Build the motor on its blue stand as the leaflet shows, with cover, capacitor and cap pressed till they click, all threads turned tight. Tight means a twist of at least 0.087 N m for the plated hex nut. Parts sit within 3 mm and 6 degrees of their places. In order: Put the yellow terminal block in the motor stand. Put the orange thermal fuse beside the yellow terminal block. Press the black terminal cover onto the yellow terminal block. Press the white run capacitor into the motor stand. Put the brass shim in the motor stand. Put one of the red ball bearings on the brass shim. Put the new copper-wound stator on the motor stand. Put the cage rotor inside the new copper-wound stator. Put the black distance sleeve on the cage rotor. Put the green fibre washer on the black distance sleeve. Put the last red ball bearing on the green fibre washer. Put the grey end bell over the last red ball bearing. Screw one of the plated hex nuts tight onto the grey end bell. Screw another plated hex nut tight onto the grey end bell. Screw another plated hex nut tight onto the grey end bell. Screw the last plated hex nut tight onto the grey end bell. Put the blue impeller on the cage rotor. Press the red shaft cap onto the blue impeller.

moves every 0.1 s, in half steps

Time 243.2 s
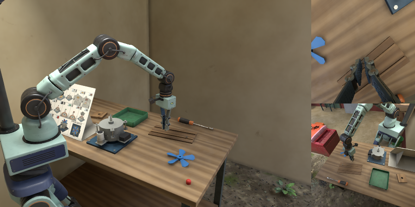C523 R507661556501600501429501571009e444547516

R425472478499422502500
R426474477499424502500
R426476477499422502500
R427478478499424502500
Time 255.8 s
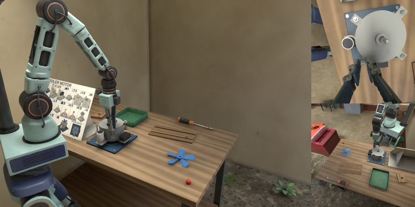C523 R441650536501600500532500595017e399511500

R500500500499392502500
R500500500500392500500
R501500498500392500500
R500500500500390500500
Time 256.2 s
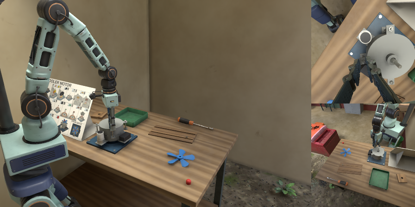C523 R441650536501600500452501588017e401511498

R500500500500388500500
R500500500499390502500
R500500500499390502500
R500500500500390500500
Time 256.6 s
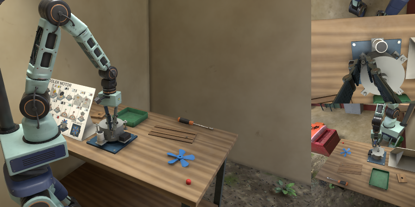C523 R441650536501600500402501522017e404512495

R500500500500390500500
R500500500500390500500
R500502500500390500500
R500502500500396500500
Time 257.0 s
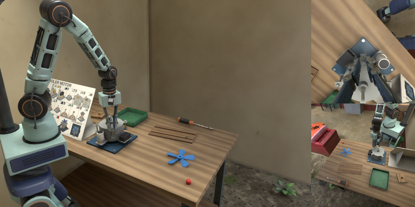C523 R441651536501600500418501443017e406512493

R500500500500438500500
R500498500500478500500
hold
R500500500500500500490
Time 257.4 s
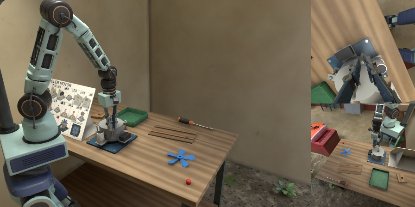C523 R441650536501600500430501429017e407512491

hold
hold
hold
hold
hold
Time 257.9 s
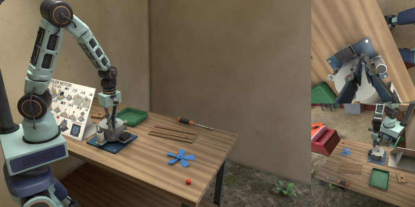C523 R441650536501600500430501429009e407512491

hold
hold
R500500500500548500500
R500500500500594500500
R500500500500608500500
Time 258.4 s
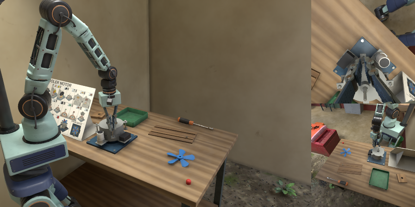C523 R441650536501600500406501467009e405512493

R500500500500608500500
R500500500500610500500
R500500500500610500500
R500500500500610500500
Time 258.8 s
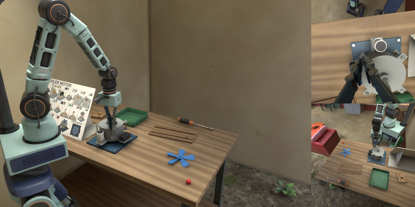C523 R441650536501600500412501547009e403512496

R500500500500610500500
R500500500501612498500
R500500500501608498500
R502500501500610500500e498500506
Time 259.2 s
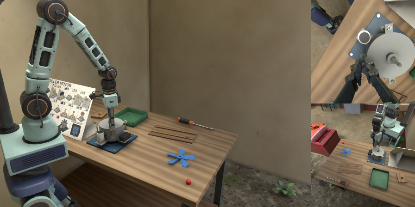C523 R441650536501600500477500597009e401511498

R502500501500610500500
R500500500500610500500
R500500500500612500500
R500500500500608500500
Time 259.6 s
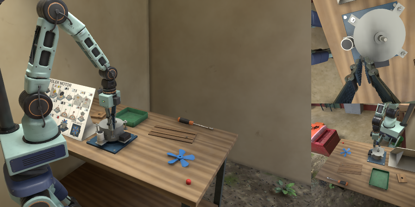C523 R441651536500600500556500583009e400511500

R500500500501610498500
R500500500501612498500
R500500500500612500500
R500500500500610500500
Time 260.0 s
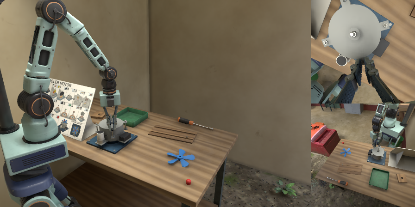C523 R441651536500600500599500513009e398511503

R500500500500602500507
R500500500500562500500
R500500500498520499500
hold
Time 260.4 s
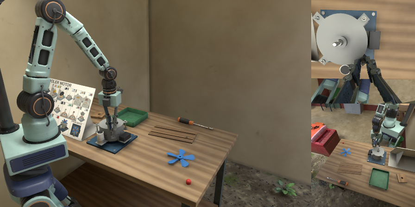C523 R441651536501600500597499475016e396511504

R500500500500492500500
R500500500500454500500
R500500500500412500500
R500500500500392500500
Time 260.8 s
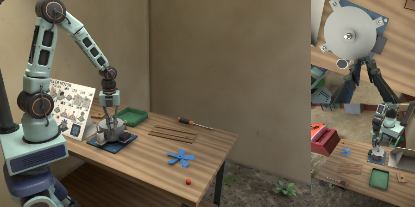C523 R441651536501600500598499519016e397511503

R500500500500388500500
R500500500499392502500
R500500500499388502500
R500500500500388500500
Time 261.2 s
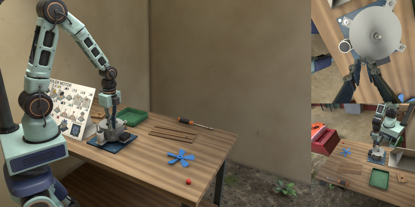C523 R441651536501600500552500586016e399511501

R500500500500390500500
R500500500499390502500
R500500500499390502500
R500500500502392501500
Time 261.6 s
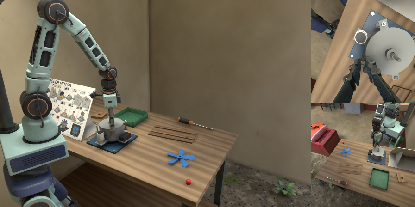C523 R441651536501600500471500596016e401511499

R500500500500390500500
R500500500500390500500
R500500500500388500500e516502484
R500500500499390502500
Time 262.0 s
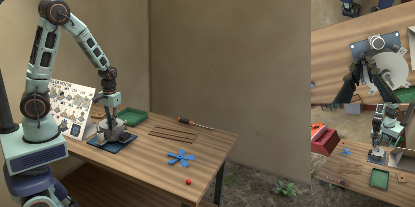C523 R441651536501600500409501542016e403511496

R500500500500390500500
R500500500500390500500
R500500500500390500500
R500500500500390500500
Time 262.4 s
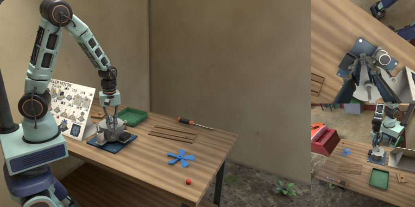C523 R441651536501600500408501460016e406512493

R500500500500398500500
R500500500500438500500
R500500500500478500500
hold
